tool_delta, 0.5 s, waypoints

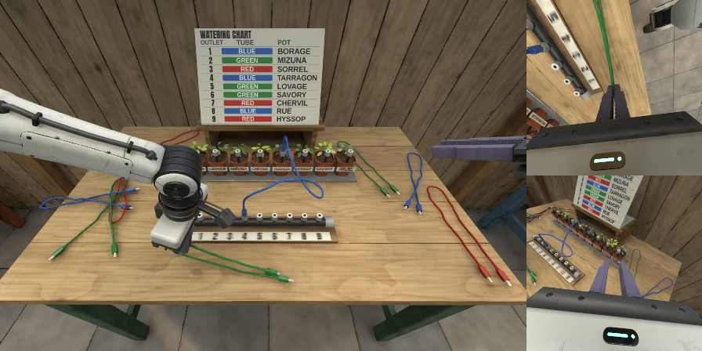R 380 288 363, -45 56 70, 84 0 54, 24. L -183 476 242, -23 97 5, -22 0 -98, 5. Base. Head 0 45. Camera 574, 0 71 70, 100 0 0

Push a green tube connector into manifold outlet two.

R500500499500500500500 L440519583500496499495 B500500500
